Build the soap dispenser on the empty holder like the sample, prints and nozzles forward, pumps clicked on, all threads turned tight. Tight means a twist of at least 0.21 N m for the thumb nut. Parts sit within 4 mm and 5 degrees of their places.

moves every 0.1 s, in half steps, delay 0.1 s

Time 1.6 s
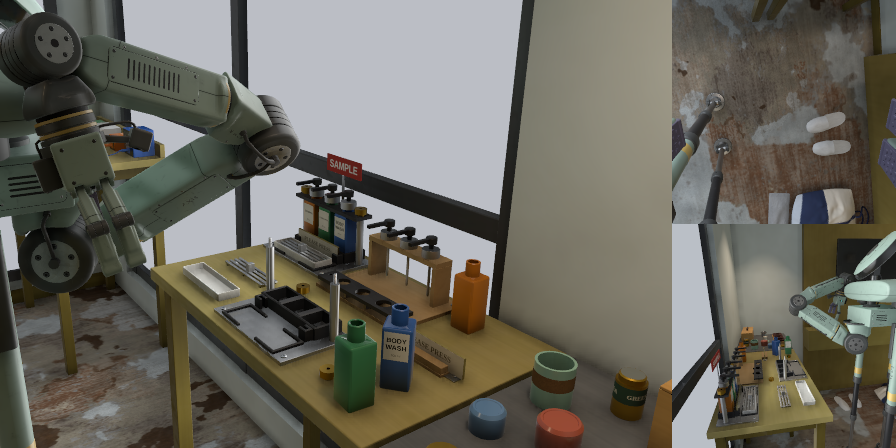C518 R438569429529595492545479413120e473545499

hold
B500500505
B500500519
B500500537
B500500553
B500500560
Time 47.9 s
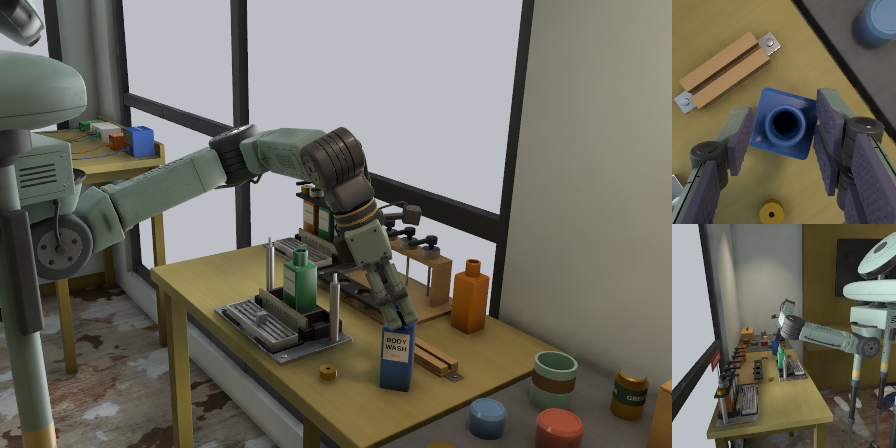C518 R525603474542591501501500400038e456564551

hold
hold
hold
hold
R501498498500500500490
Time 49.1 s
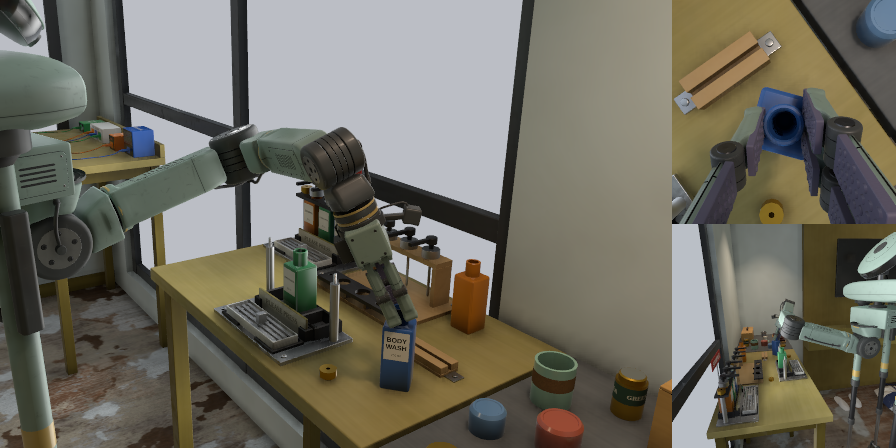C518 R525603474542591501501500400024e456564551

R497462503500502500500
R492438510500506500500
R486424523500510500500
R475416536500516500500
R464416549500522500500e463486540
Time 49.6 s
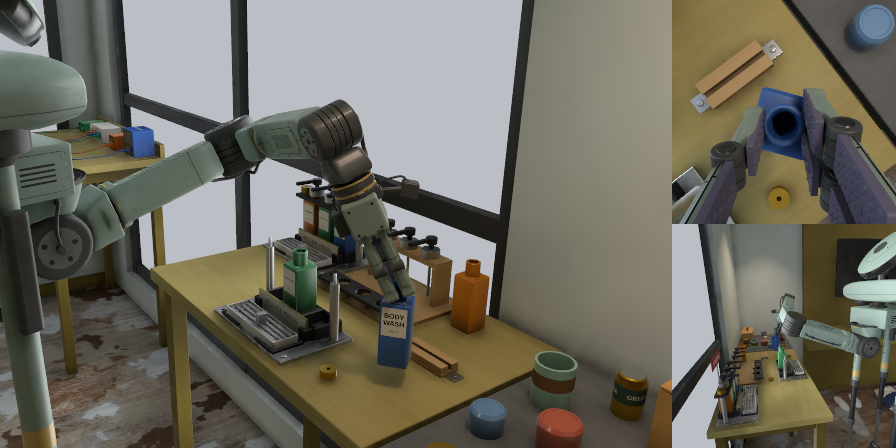C518 R524592476542591499497500400024e454559552

R457424557500528500500e459498549
R452432564500532500500e456504552
R448436569500534500500
R447440570502534501500
R447442572502534501500
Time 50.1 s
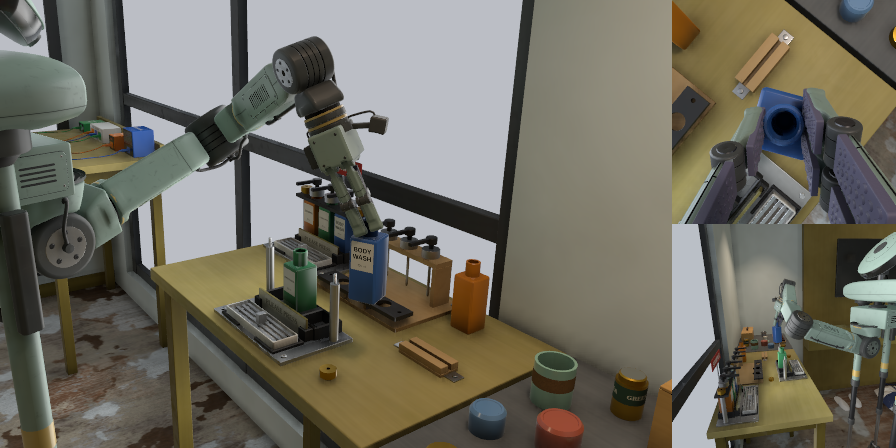C518 R512572490541591488472500404024e442558564

R447450570499534502500
R448464569499534502500e447508543
R453490562500530500500e445512542
R464524549502524501500e449524541
R475556536502518501500e451528538
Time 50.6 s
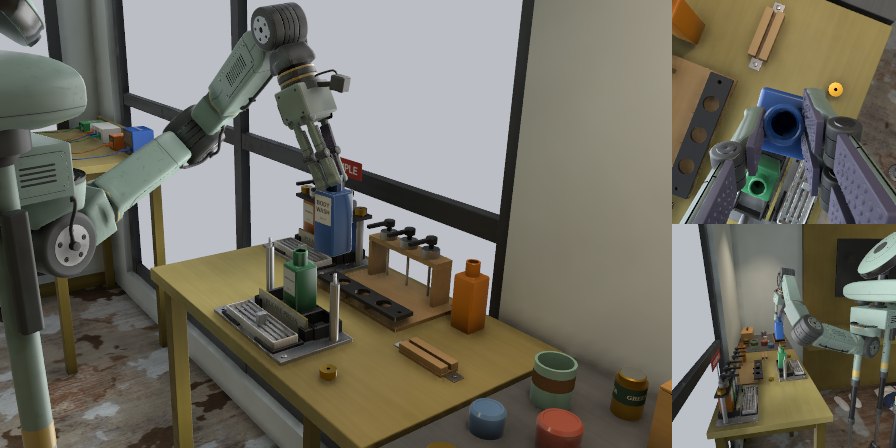C518 R498561508536590477445500416024e429561576

R486584521501510503500e458538534
R492596510499504502500
R497594503
R497588501
R500564500
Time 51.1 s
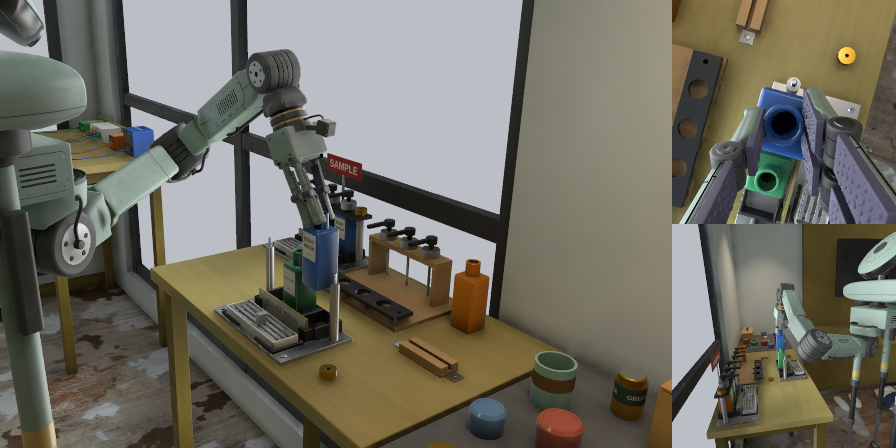C518 R494582513533591474438500422024e419572584

R500544500
R500524500
hold
hold
hold
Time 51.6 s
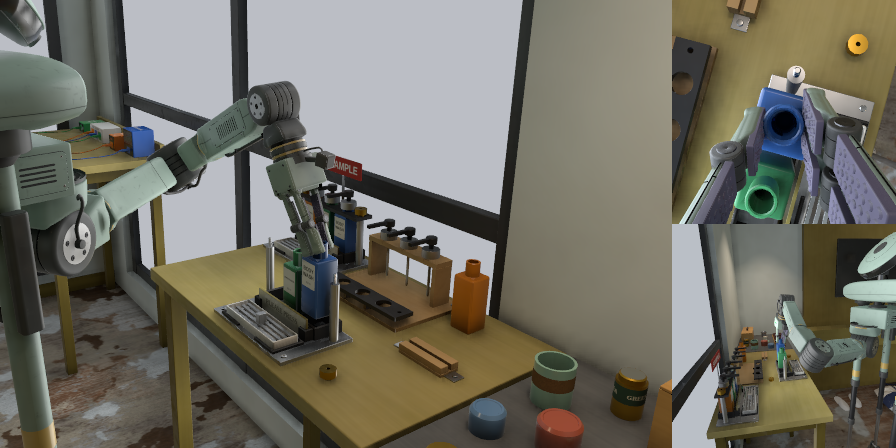C518 R494593513533591474438500422024e418578586

R500508500501500498500
R500518500
R500522500
R500522500
R500524500
R500522500
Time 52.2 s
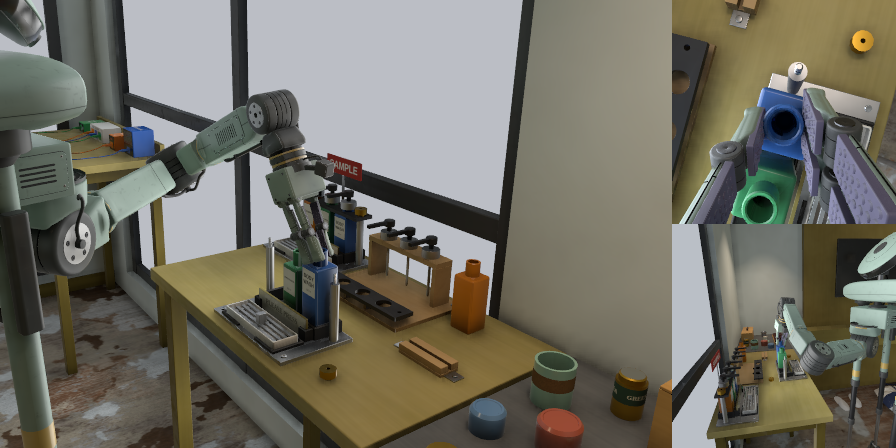C518 R494597513533591474438501422024e417581587

R500520500
R500514500
R499508502
hold
R500500500
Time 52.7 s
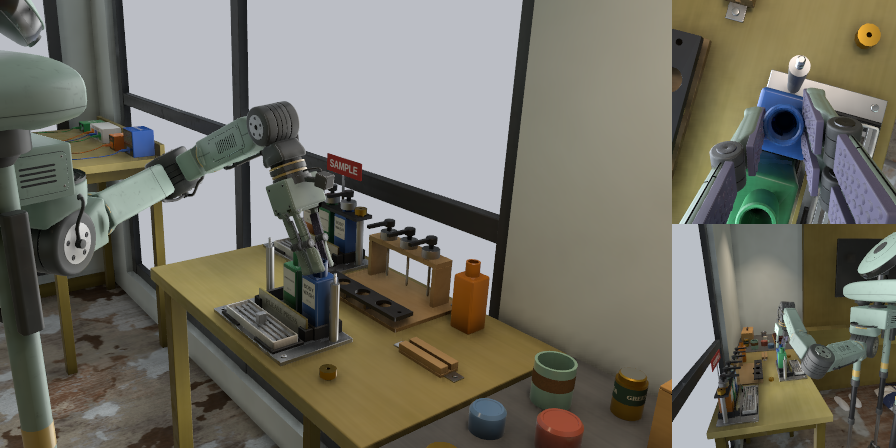C518 R494601513533591474438501422024e416583587

hold
R500500500500500500512
R500500500
hold
hold
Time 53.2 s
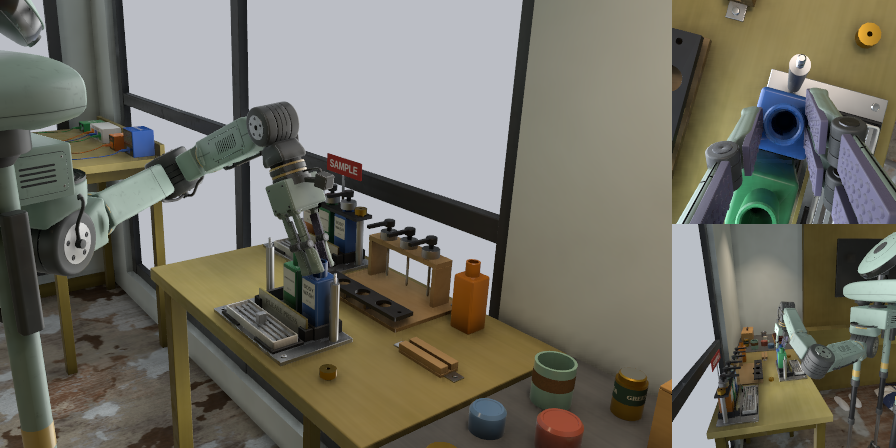C518 R494601513533591474438501422032e416583587

hold
hold
R500482500
R502464501e511482493
R506452500e516476491
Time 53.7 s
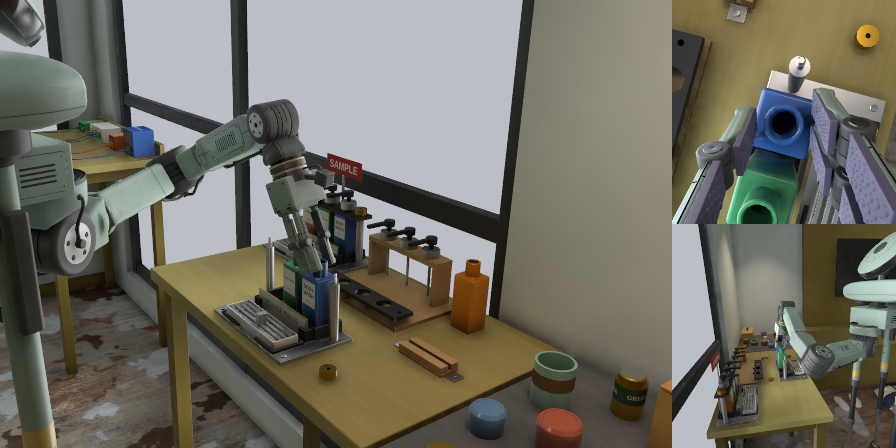C518 R494599514534591474438500421036e416583587

R516456497500498500510
R542460496500492500500
R568470494500486500500
R592480492500484500500
R603486492500482500500
